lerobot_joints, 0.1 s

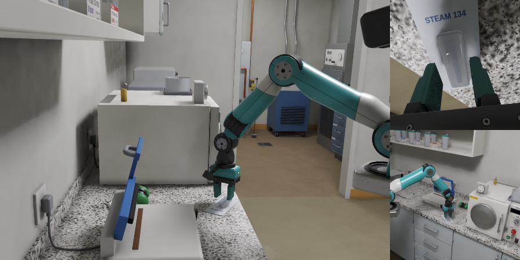R joints -13 56 93 0 31 -90, 718 10 40, 0 0 -100, 98 21 0, 37. Torso joints 813. Camera -24 1055 547, 63 -75 -22, -76 -65 2
{"j1.pos": -12.7, "j2.pos": 56.2, "j3.pos": 93.2, "j4.pos": 0.0, "j5.pos": 30.6, "j6.pos": -89.6, "grip.pos": 40, "t1.pos": 812.8}

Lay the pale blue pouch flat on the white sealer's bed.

{"j1.pos": -12.8, "j2.pos": 58.5, "j3.pos": 92.5, "j4.pos": -0.1, "j5.pos": 29.0, "j6.pos": -89.5, "grip.pos": 40, "t1.pos": 812.9}
